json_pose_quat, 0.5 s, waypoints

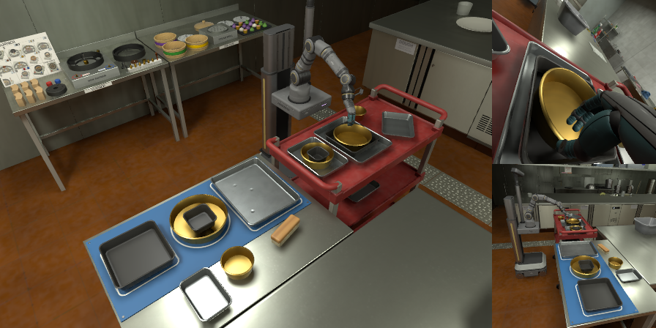R 570 -119 931, 4 -4 -100, 80 -59 5, 24, tips 13 21 105, 17 58 105, 3 57 105. Base. Camera 1515 -1404 1990, -63 41 -66, 58 81 -5
{"arm": {"position": [0.570, -0.119, 0.931], "rotation": [0.025, 0.892, 0.451, 0.009], "gripper": 0.024, "thumb": [0.013, 0.021, 0.105], "index": [0.017, 0.058, 0.105], "middle": [0.003, 0.057, 0.105]}, "base": [0.000, 0.000, 0.000]}

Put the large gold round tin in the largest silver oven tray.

{"arm": {"position": [0.577, -0.125, 0.898], "rotation": [0.020, 0.892, 0.451, 0.012], "thumb": [0.013, 0.020, 0.105], "index": [0.018, 0.058, 0.105]}}
